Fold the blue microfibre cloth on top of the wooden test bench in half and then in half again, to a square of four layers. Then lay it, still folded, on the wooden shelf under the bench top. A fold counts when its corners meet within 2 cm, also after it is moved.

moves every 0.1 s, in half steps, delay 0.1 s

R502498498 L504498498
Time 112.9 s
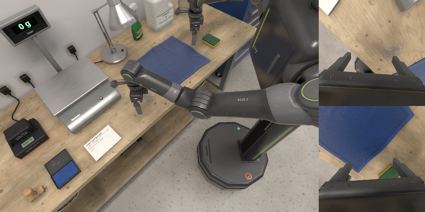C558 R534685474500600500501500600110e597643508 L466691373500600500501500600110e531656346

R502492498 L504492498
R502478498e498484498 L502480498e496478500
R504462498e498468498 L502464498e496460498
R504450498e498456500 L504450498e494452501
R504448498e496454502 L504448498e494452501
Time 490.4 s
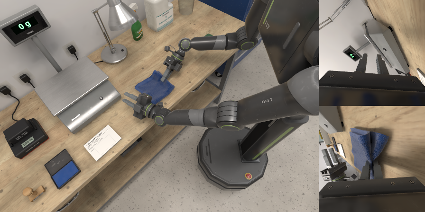C558 R490707416445564446545577544008e594664443 L446688380415500553474587458024e554653333

L502496498581500449500
L502496498581500449500
L504496498583500449500
L504498498577500453500
L504498498547500471500
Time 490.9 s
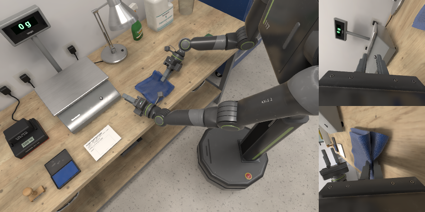C558 R490707416445564446545577544008e594664443 L446688380416500554524589538024e554653333

L502496498517500490500
hold
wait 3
L504498498
hold
hold
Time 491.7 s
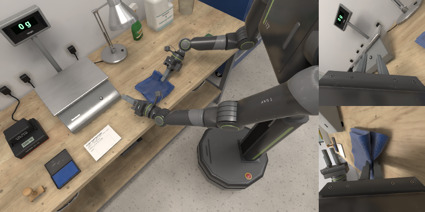C558 R490707416445564446545577544008e594664443 L446688380416500553528585545024e554653333

hold
L519500472510494495500
L532506446519490488500
L532516444523492485500
L518518458523494487500
L508514477515496492500
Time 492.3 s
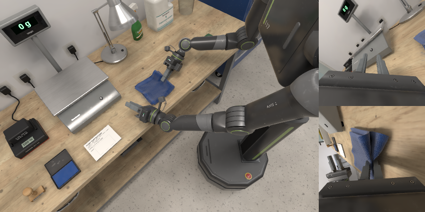C558 R491707416445564446545577544008e594664443 L451692369412501548533573560024e563658329

hold
hold
hold
hold
hold
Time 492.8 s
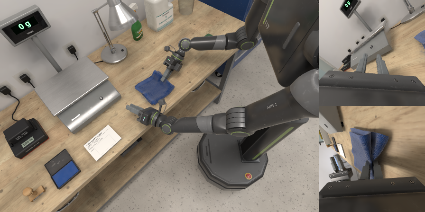C558 R490707416445564446545577544008e594664443 L451693369412500548533572561024e563658329

L502498498
L495498492500502502500
L477498476496510504500
R502498498 L462498462494516505500
L453498453492518505500
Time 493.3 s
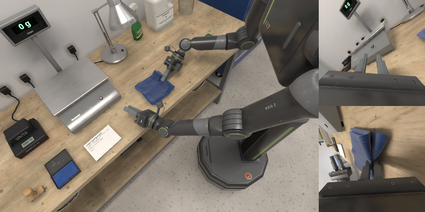C558 R490707416445564446545577544008e594664443 L445693364416499555536575556024e554655324

L459498456494516505500
L479496476496508502500
L499494494498502500500
L508496501
hold
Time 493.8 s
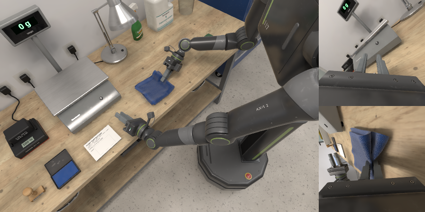C558 R490707416445564446545577544008e594664443 L440693360420500559538577552024e543649319

hold
hold
R500488498489498509500 L502496498
R502478498480498520500
R506474499477500525500
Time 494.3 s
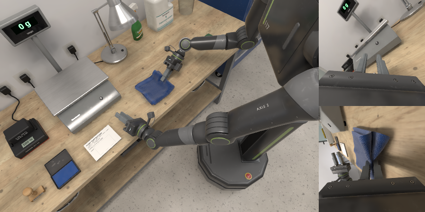C558 R490704415440553440538585537008e595664445 L440693360420500559538577552024e542649319

R506474499475500525500
R504474500475500525500
R502474500477500525500
R500474498476500523500
R502476500478500522500
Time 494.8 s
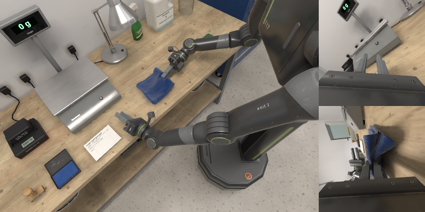C558 R491698416432528432520596519008e599664448 L440693360419500559538577552024e542649319

R502484500486500516500
hold
hold
R502496498
hold
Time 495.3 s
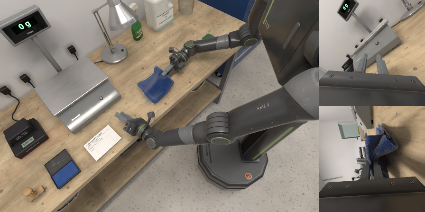C558 R491696416431519431514598513008e599663448 L440693360419500559538577552024e543649319

hold
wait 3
R501482494509500491500 L511490491492500505540
R499464488518500482500 L520484484485500512540
R497458486522500478500 L526482479483500514540
R496460484524500477500 L526484481483500512540
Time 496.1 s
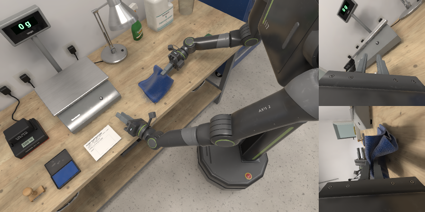C558 R490692414433532433523595522008e599664448 L442691358420500559534582546024e550654317

R490462483524502477500 L524486481483500512540
R486464481524502477500 L524488483483500514538
R486466479525500475500 L526492483481500514500
R486466479525500475500 L528496483481500512500
R483462474523500475500 L530496483481502512500
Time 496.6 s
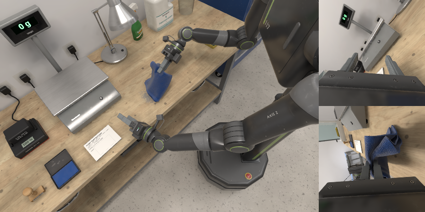C558 R486681409444562445544579543008e588664441 L449688352420501559522593529075e561659314

R479460470523500475500 L532496482481502514500
R474460467525500475500 L532498482481504514500
R470462463525500475500 L532498482481504512500
R467466457523500475500 L535498484481504512500
R467472455524500477500 L537498486479504512500
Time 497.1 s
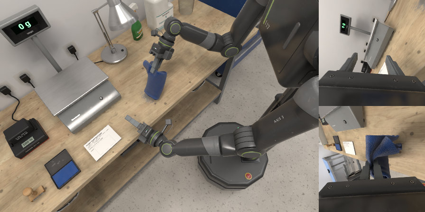C558 R479672401459581459558558557008e564659425 L457688348421502561512598513075e570662311

R467480453526500477500 L535498488479506512500
R467486451525500475500 L533498490481506512500
R462492448523500475500 L533498492481506514500
R460494444524500477500 L534500494479506512500
R457496438524500477500 L532500497481508512500
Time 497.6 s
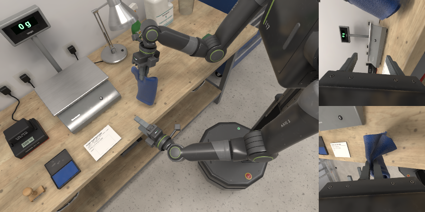C558 R467668385481596481569527567008e543645408 L467689345424506565500600491075e579664308

R459496440524492479500 L530500499479508514500
R478496464519456492500 L518498500474506521500
R497496490511418505500 L508498501471504527500
R504500504507400509500 L504496504467504530500
R505500506509398509500 L505496506465504530500
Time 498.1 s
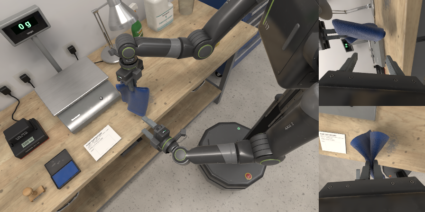C558 R461667376491599491527511596008e533634403 L470689344427507568478592467075e582664307

R502498504509398509500 L502498504467502530500
R500498500509396509500 L500498502467502530500
R502498500509396509500 L500498500467504530500
R502498502509396509500 L502498500467504532500
R502498502509396509500 L504498502467504532500
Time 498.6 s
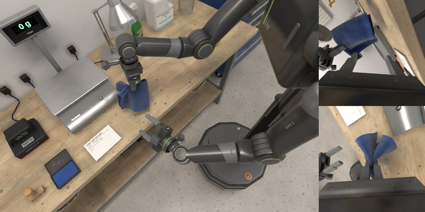C558 R461667376492599491444502583008e533634403 L470689344427507568455570444075e582664307

R504498504509394509500 L504498504465502530500
R504498504509396509500 L502498502465502530500
R502498502509396509500 L502498502467504530500
R502498502509396509500 L500498502467504530500
R502498502509396509500 L500498502467504532500
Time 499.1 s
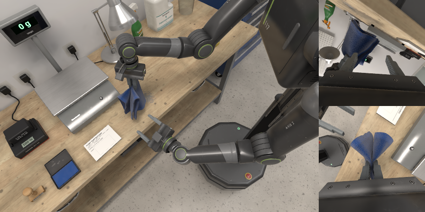C558 R461667376492599492400492499008e533634403 L471689345427507568438533429075e582664307

R504498502507396509500 L502498502467502532500
R504498502507404507500 L506498503469502528500
R502500500506440503500 L515506510479506514500
R502502498506478499500 L524514518490508503500
R500502496506494495500 L530518521496510496500
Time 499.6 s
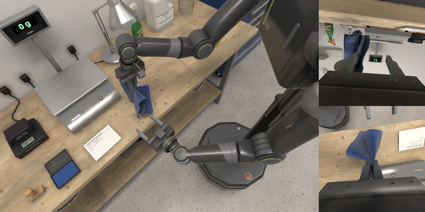C558 R461668376493599492428489431008e532633402 L472690346428508569431500428075e583664308

R500502496506498495500 L530518521496510496500
R500502498506500495500 L530520521496510496500
R502502498506500495500 L528518519495508494500
R502500500504498496500 L518510514
R504498502
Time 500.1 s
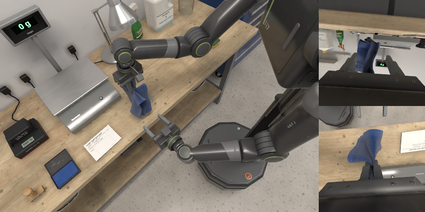C558 R460669375497600497428496430008e529629401 L479695351434514574425500433075e586665310

hold
hold
hold
hold
L502498502
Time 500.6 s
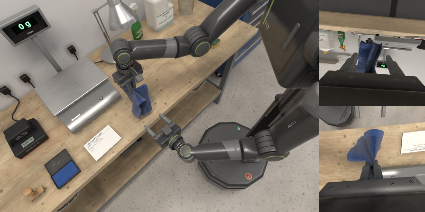C558 R460669375498600497429497430008e529629401 L480696351434514574425500433075e586665310

R502498504 L502498504
hold
hold
hold
hold
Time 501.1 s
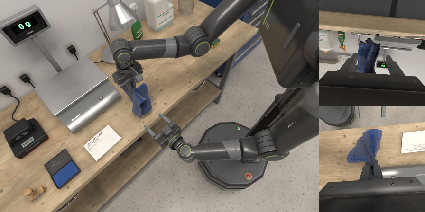C558 R460669375498600497429497430008e529629401 L480696351434514574425500433075e586665310

hold
hold
hold
hold
hold
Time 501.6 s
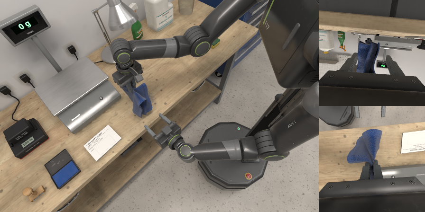C558 R460669375498600497429497430008e529629401 L480696351434514574425500433075e586665310

hold
hold
hold
hold
hold
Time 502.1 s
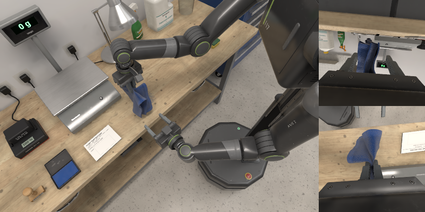C558 R460669375498600497429497430008e529629401 L480696351434514574425500433075e586665310

hold
hold
hold
hold
L502498502500502500533
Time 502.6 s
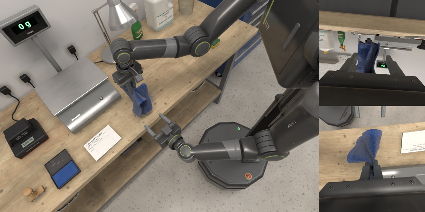C558 R460669375498600497429497430008e529629401 L480696351434514574425500433075e586665310

hold
hold
hold
hold
hold
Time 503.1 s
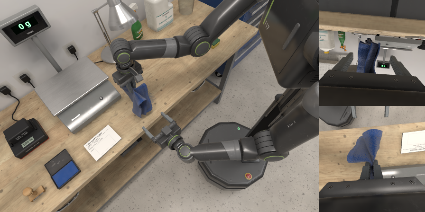C558 R460669375498600497429497430008e529629401 L480696351435514574425501434108e586665310

hold
L496504517500500502500
L490510533
L485510544500500502500
L483510544500500502500
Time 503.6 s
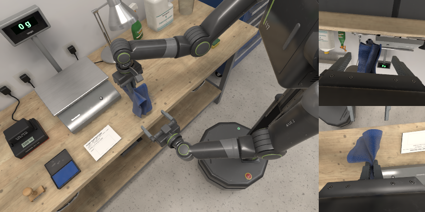C558 R460669375498600498429497430008e529629401 L478697356435513575425500434108e582664314

L478506543
L478504541
L474504539500500500500
L472504537
L470500535
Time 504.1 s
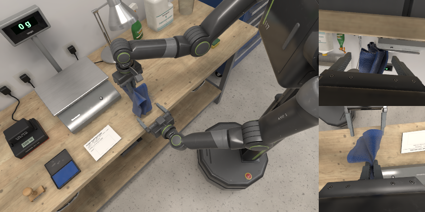C558 R460669375498600497429497430008e529629401 L471699367435512575425500434108e573662320

L467500534
L477500525
L493498511
hold
hold
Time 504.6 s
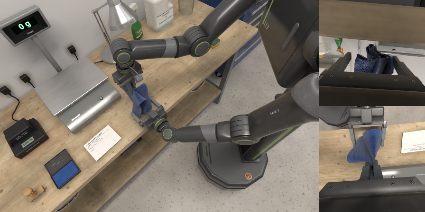C558 R460669375498600497429497430008e529629401 L465700373435512575425500434108e566660323

hold
hold
hold
hold
hold
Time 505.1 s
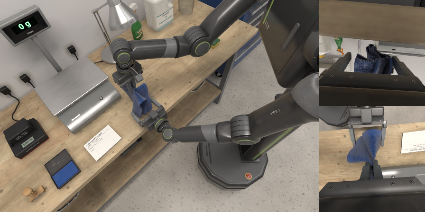C558 R460669375498600497429497430008e529629401 L465700373435512575425500434108e566660323

R504498502
hold
hold
hold
hold
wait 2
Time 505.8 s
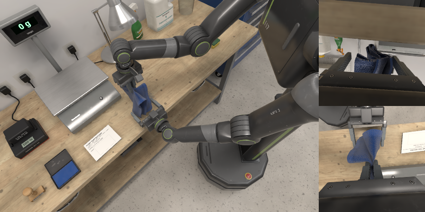C558 R460669375498600497429497430008e529629401 L465700373435512575425500434108e566660323

hold
L502496502500500500484
hold
hold
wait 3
L504498500500500500484
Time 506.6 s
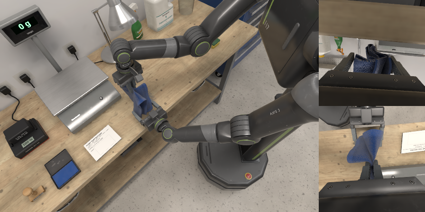C558 R460669375498600497429497430008e529629401 L465700373435512575425500434092e566660323

hold
hold
hold
L502498502500500500490
L502498502500500500490
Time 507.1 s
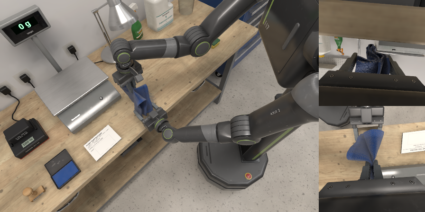C558 R460669375498600497429497430008e529629401 L465700373435512575425500434066e566660323

L502496502500500500492
hold
L502498500500500500492
hold
hold
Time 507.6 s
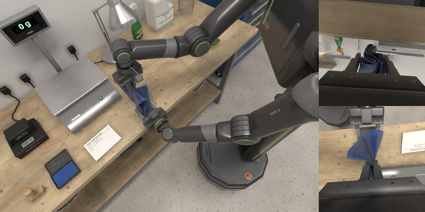C558 R460669375498600497429497430008e529629401 L465700373435512575425500434058e566660322

hold
L504498502500500502490
L504498502500500502490
L504496502500500500496
hold
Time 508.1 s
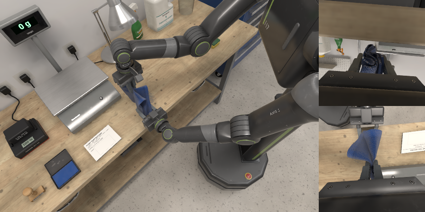C558 R460669375498600497429497430008e529629401 L465700373435512575425500434044e566660323

hold
L502498500
L502498500500500500490
L502498500500500500490
L502498502500500500497
hold
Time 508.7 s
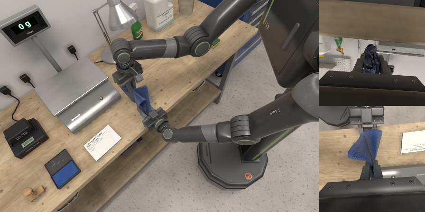C558 R460669375498600497429497430008e529629401 L465700373435512575425500434031e566660322

hold
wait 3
L504496500
L507496491
L512498485
L516498480
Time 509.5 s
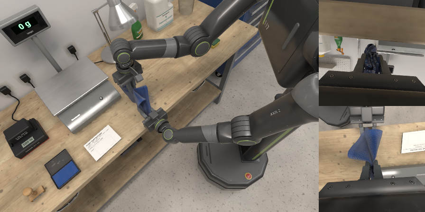C558 R460669375498600497429497430008e529629401 L466700371435512575425500434031e568661322

L516498478
L511498487
hold
L502498500
hold
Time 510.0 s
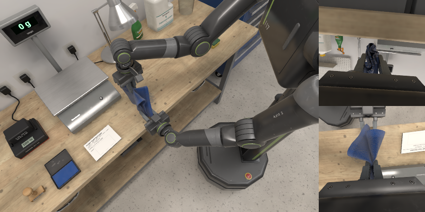C558 R460669375498600497429497430008e529629401 L468700368435512575425500434031e570662320

hold
hold
hold
hold
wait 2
R504498504502488500500 L500498498498504500500
